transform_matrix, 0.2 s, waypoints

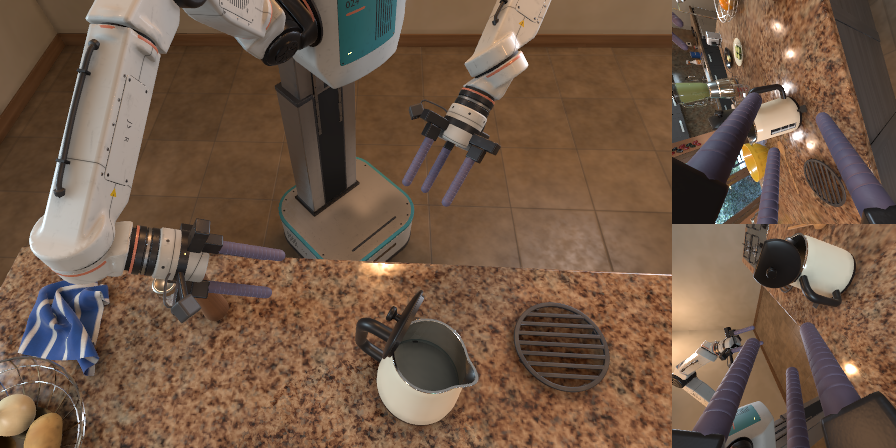R 534 -586 326, 48 71 -51, 58 -70 -42, 57. L 560 -257 248, 16 -76 -63, -41 53 -74, 75. Camera 840 -680 896, -44 32 -84, 65 76 -5
right matrix: 0.658 0.580 0.481 0.534 0.095 -0.697 0.711 -0.586 0.747 -0.422 -0.513 0.326; gripper: 0.057
left matrix: -0.897 -0.415 0.155 0.560 -0.377 0.532 -0.758 -0.257 0.232 -0.738 -0.634 0.248; gripper: 0.075

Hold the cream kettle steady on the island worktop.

right matrix: 0.567 0.661 0.492 0.554 0.049 -0.623 0.781 -0.584 0.822 -0.419 -0.385 0.315; gripper: 0.050
left matrix: -0.867 -0.453 0.206 0.568 -0.403 0.395 -0.826 -0.287 0.293 -0.799 -0.525 0.224; gripper: 0.070
